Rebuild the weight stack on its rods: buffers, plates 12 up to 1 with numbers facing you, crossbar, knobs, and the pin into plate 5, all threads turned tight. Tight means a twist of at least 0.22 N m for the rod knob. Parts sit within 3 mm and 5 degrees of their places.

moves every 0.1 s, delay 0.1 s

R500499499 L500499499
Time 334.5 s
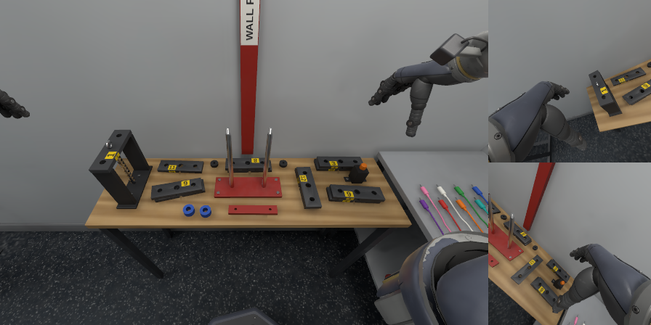C548 R581568346500600500479500598096t515488623i521606624m504606625r487607622l472604602e620568272 L382566331499600500522500402096t515512623i521394624m504394625r487393622l472396602e374569252 E488548

B501496498
B504486492
B507473485
B510461479
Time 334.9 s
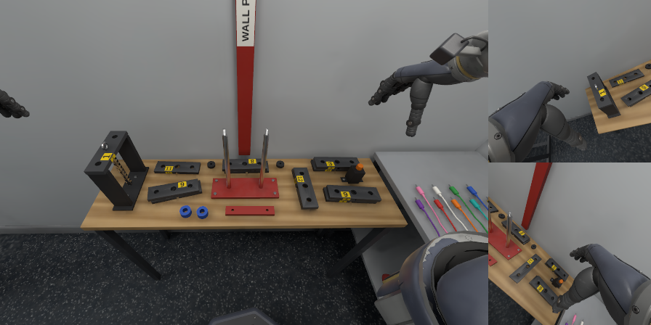C548 R582567347501600500479500598096t515488623i521606624m504606625r487607622l472604602e622568274 L382566332500600500522500402096t515512623i521394624m504394625r487393622l472396602e376569254 E488548

L508498502 B512452473
R505502500 B513445469
B514442468
B514442468
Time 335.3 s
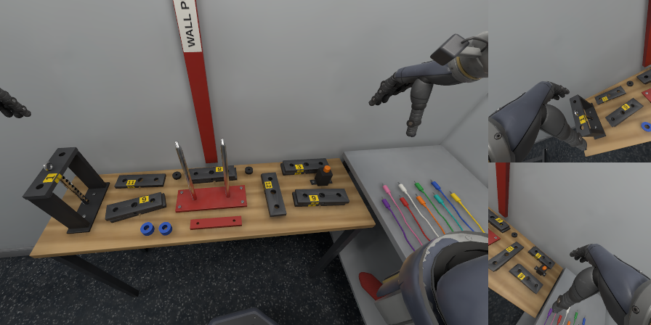C548 R581568346500600500479500598096t515488623i521606624m504606625r487607622l472604602e620568272 L382566331499600500521500402096t515512623i521394624m504394625r487393622l472396602e374569252 E488548

B513446470
B511452473
B509461478
B507473484
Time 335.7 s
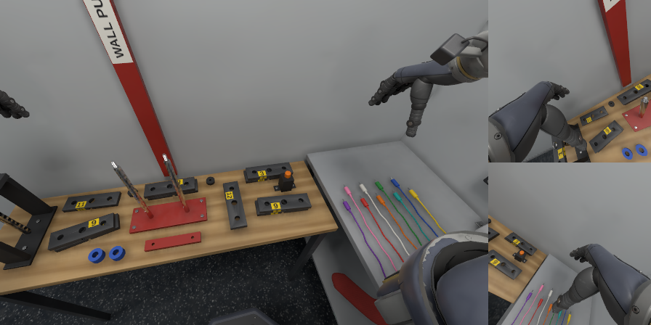C548 R581568346500600500479500598096t515488623i521606624m504606625r487607622l472604602e616568272 L381566331499600499522500402096t515512623i521394624m504394625r487393622l472396602e370569249 E488548

B504486492
hold
hold
hold
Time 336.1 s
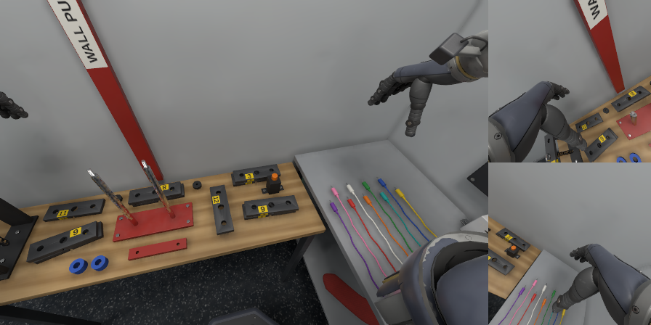C548 R580568346500600500479500598096t515488623i521606624m504606625r487607622l472604602e620567272 L381566331499600500522500402096t515512623i521394624m504394625r487393622l472396602e374569252 E488548

hold
hold
hold
hold
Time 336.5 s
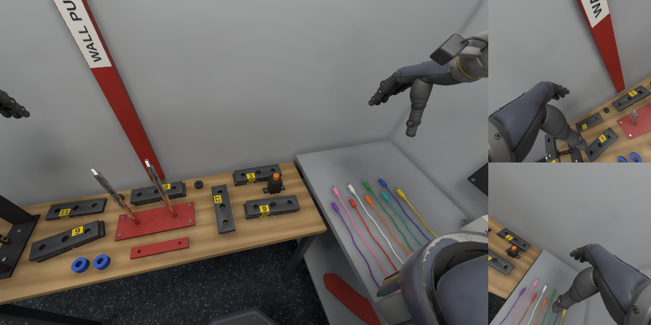C548 R581568346500600500479500598096t515488623i521606624m504606625r487607622l472604602e620568272 L382566331499600500522500402096t515512623i521394624m504394625r487393622l472396602e374569252 E488548

hold
hold
hold
hold
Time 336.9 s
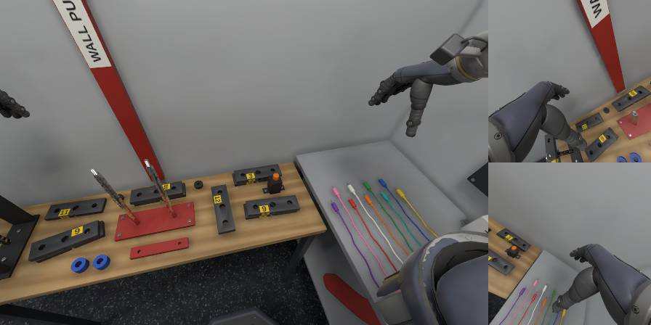C548 R581568346500600500479500598096t515488623i521606624m504606625r487607622l472604602e620568272 L382566331499600500522500402096t515512623i521394624m504394625r487393622l472396602e374569253 E488548

Li501500500r500508501l500501501
Li502500500m501500500r500538496l502520507
Lm502500500r502562471l505552498
Li502500500r502551451l507561471
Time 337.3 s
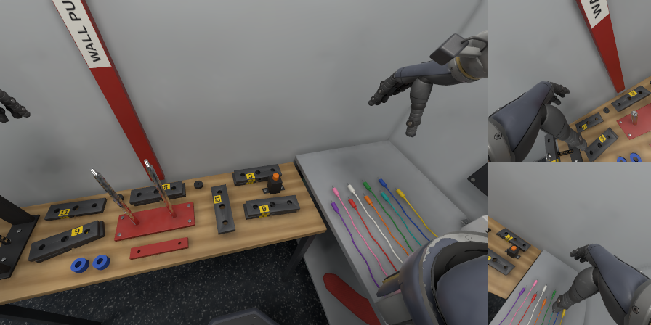C548 R581568346500600500479500598096t515488623i521606624m504606625r487607622l472604602e620568272 L381566331499600500522500402096t515512623i523395624m505394625r487422620l473410608e374569252 E488548

Lr503523453l505538452
Ll502511465
Ll500499484
Lr500500498
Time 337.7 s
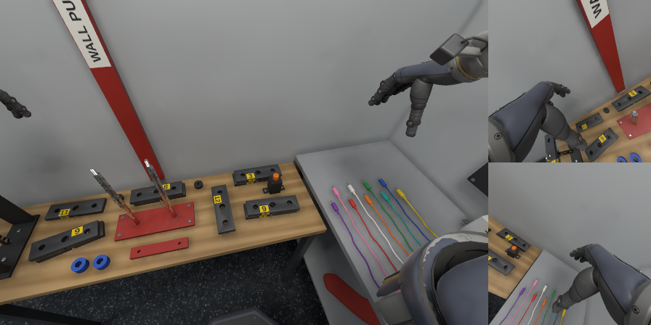C548 R581568346500600500479500598096t515488623i521606624m504606625r487607622l472604602e620568272 L382566331499600500522500402096t515512623i524395624m506394625r490460567l479461562e374569252 E488548

L501505497500501500500t500492501i500511501m500508500r500500499l500500497
L502513493500503499500t500488501i500515501m500512500
L503525488500504497500t500487501i500513500m500512500
L505538484500506496500t500488500i500511500m500512500
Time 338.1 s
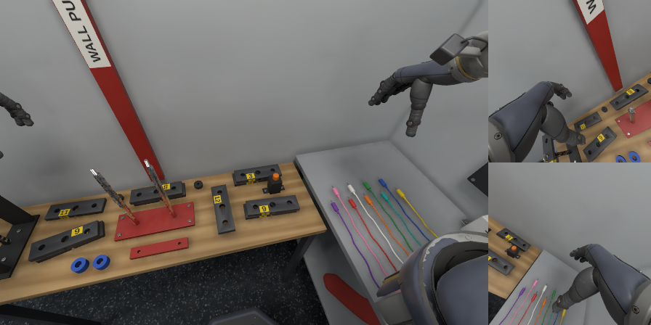C548 R581568346500600500479500598096t515488623i521606624m504606625r487607622l472604602e620568272 L382570330500600500519500402081t515502624i524408626m506404625r490460566l478461560e374572251 E488548

L507546481500508495500t500487500i500511500m500512500
L507548480500509495500t500489500i500505500m500511500e510542474
L507548480500509495500t500495500i500504500m500505500e513540473
L507548479500509495500t500501500i500501500m501500500e517539474
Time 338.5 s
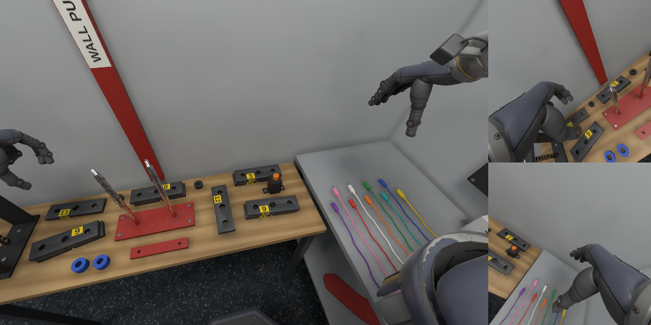C548 R581568346500600500479500598096t515488623i521606624m504606625r487607622l472604602e620568272 L386593321508600499505499400054t515488624i524418625m506418625r490460566l478461560e378594238 E488548

L507549480500509495500t500492499i499506499m500504499r500500499l501499499
L507549480500509495500t500498500i500501500m500502500l501500500
L507549480499509495500t500491499i500504500m500505499l500500499
L507548480499509496500t500502500i500498500m500500501l500500501e526528480
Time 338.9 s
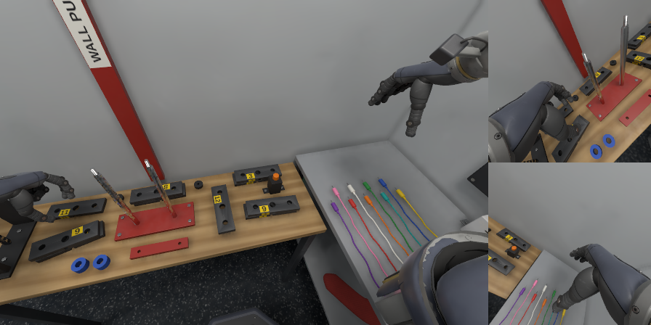C548 R581568346500600500479500598096t515488623i521606624m504606625r487607622l472604602e620568273 L389616312516599497491498400046t515483624i524422625m506421625r490460566l479461559e389611228 E488548

L507548480500508496500i500498500m500499500e528525480
L507548480500508495500r500500501e529524483
L506548481500509495500e529521487
L506547481500509495500e527517490
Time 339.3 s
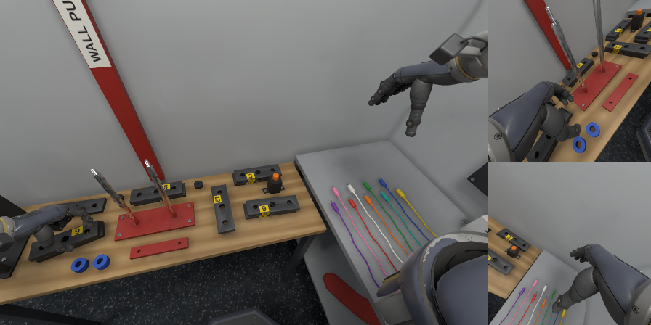C548 R581568346500600500479500598096t515488623i521606624m504606625r487607622l472604602e620568273 L393637304522597494477499403050t515485624i524420625m506420625r490460566l479461560e402622220 E488548

L506540484500507496500e522512493
L504529488500505498500
L502516493499503499500
L501506497
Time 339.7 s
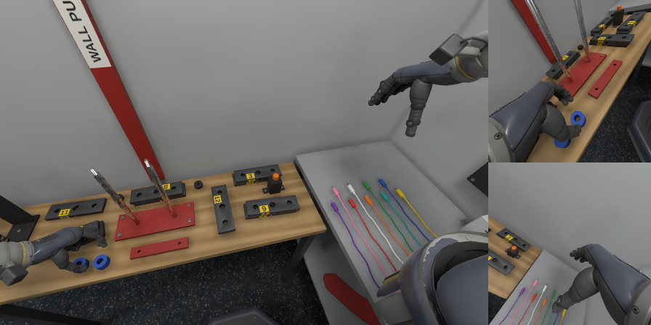C548 R581568346500600500479500598096t515488623i521606624m504606625r487607622l472604602e620568273 L395650298526596492470500405050t515486624i524420625m506420625r490460566l479461560e410626218 E488548

hold
hold
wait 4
L499499498
hold
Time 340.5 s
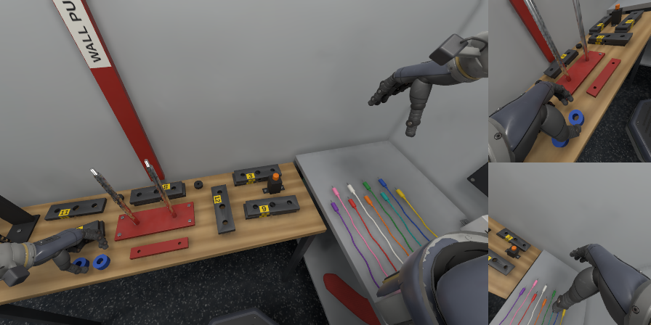C548 R581568346500600500479500598096t515488623i521606624m504606625r487607622l472604602e620568273 L395651298526596491469500405050t515486624i524420625m506420625r490460566l479461560e410626218 E488548

hold
hold
L500506499
L500513499
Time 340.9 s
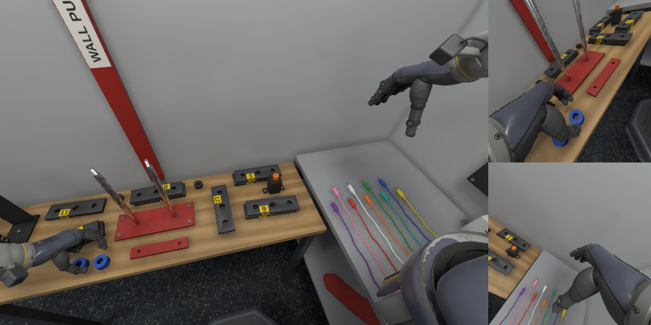C548 R581568346500600500479500598096t515488623i521606624m504606625r487607622l472604602e620568273 L394651298526596491469500405050t515486624i524420625m506420625r490460566l479461560e410626218 E488548

L500516499
L500516499
L500514499
L500511499
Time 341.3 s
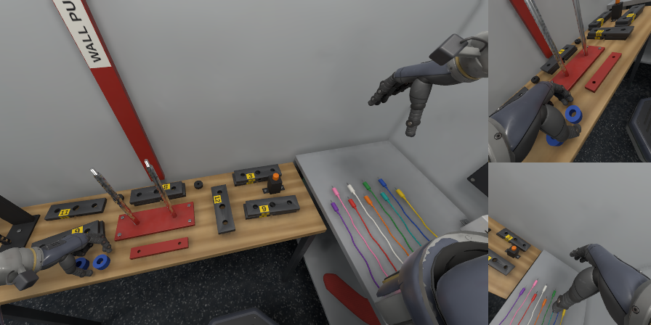C548 R581568346500600500479500598096t515488623i521606624m504606625r487607622l472604602e620568273 L394658298526596491469500405050t515486624i524420625m506420625r490460566l479461560e413627218 E488548

L500506499
L500502499
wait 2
Lt500491500i500508500m500508500
Lt500488500i500512500m500511500
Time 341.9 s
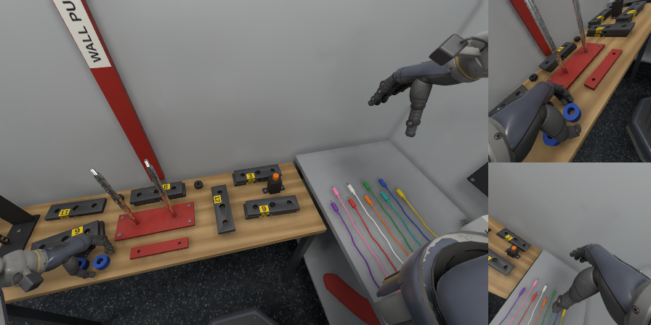C548 R581568346500600500479500598096t515488623i521606624m504606625r487607622l472604602e620568273 L395661298526596491469500405049t515485624i524421625m506420625r490460566l479461560e414628218 E488548

Lt500488500i500512500m500511500
Li500507500m500507500
Lt501496499i499501499m500501499r500500499l500500499
Lt501488497i499504498m500503498r500500497l500500497
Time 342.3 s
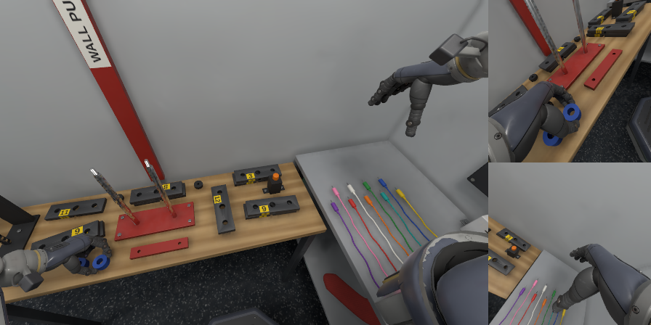C548 R581568346500600500479500598096t515488623i521606624m504606625r487607622l472604602e620568273 L395661298526596491469500405031t515477625i524431626m506431625r490460566l479461560e414628218 E488548

Lt502483495i499507498m500505497l501500497
Lm500506498r500500497
L500496499t501484496i499510498m500509498r500500497l501499497
L500490499r500500497
